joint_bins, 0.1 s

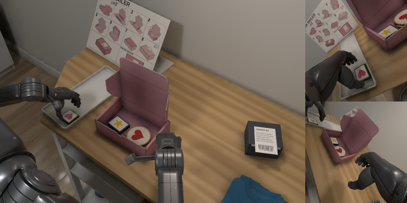R joints 34 75 -44 123 73 -42 1, 408 -243 151, 13 11 -98, 73 66 17, 67, tips 15 6 125, 21 88 125, 4 88 125, -13 89 122, -27 89 109. L joints 6 42 -30 132 12 -85 50, 361 214 53, 0 0 -100, -100 -7 0, 69, tips 15 -4 124, 21 -89 125, 4 -89 125, -13 -90 122, -28 -92 108. Torso joints 333. Base. Camera -38 -626 1047, 49 46 -74, 68 -73 -1

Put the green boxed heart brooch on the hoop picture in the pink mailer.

128 128 128 128 128 128 128 179 128 128 128 128 128 128 128 128 128 128 128 128 128 128 128 126 127 127 125 125 133 128 185 128 128 128 128 128 128 128 128 128 128 128 128 128 128 128 128 128 128 128
